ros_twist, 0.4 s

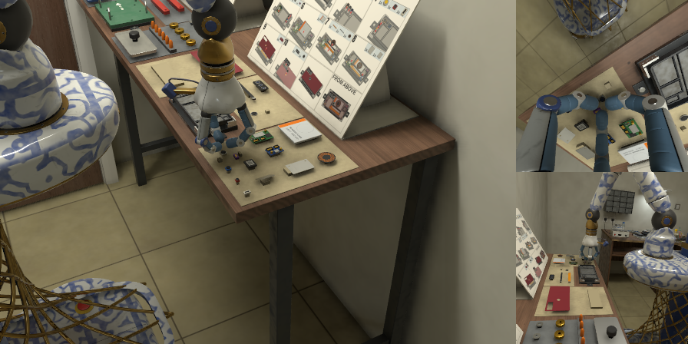R 380 -136 821, 0 -1 -100, 89 45 -1, 12, tips 0 -14 133, 12 7 132, -12 7 132. Base. Camera 36 -980 1436, 36 72 -60, 89 -45 -2

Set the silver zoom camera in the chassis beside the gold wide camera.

twist: {linear: {x: -0.001, y: 0.000, z: -0.029}, angular: {x: 0.00, y: 0.00, z: -0.06}}
gripper: {position: 0.013}
thumb: {thumb_x: 0.000, thumb_y: 0.000, thumb_z: 0.000}
index: {index_x: 0.000, index_y: 0.000, index_z: 0.000}
middle: {middle_x: 0.000, middle_y: 0.000, middle_z: 0.000}
cmd_vel: {linear: {x: 0.000, y: 0.000}, angular: {z: 0.000}}
